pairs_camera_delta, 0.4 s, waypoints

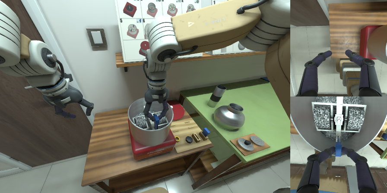R 48 91 416, 5 85 52, 96 -19 22, 10, tips 0 -14 146, 0 13 146. L -254 70 379, -8 62 78, 96 -15 22, 35, tips 0 26 146, 0 -26 147. Base. Head -14 38. Camera 616, 0 -79 -62

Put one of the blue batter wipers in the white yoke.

R: position x=+0 y=+3 z=+5 rotation rx=+0.7 ry=-0.2 rz=+0.3 grip=-10 thumb thumb_x=+0 thumb_y=+12 thumb_z=-5 index index_x=+0 index_y=-18 index_z=-8 | L: position x=+0 y=+0 z=+0 rotation rx=+0.3 ry=-0.2 rz=-0.4 grip=+1 index index_x=+0 index_y=+0 index_z=+0 | base forward=+0 left=+1 turn_left=+0.0 | head pan=+0.8 tilt=+0.2
